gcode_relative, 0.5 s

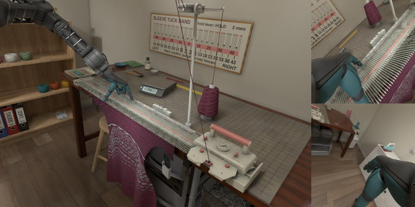R 369 -543 1006, 0 0 -100, 100 0 0, 96, tips 15 -12 123, 21 106 124, 4 106 125, -13 107 122. L 433 488 799, 1 0 -100, -89 -46 0, 89, tips 13 31 114, 21 -107 124, 5 -40 64, -10 -38 59. Base. Camera 642 -410 1224, -3 90 -43, 100 6 6

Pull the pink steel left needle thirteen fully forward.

T2 G91 G1 X-27.7 Y-31.9 Z0.4 A0.0 B0.0 C0.0 S88.4
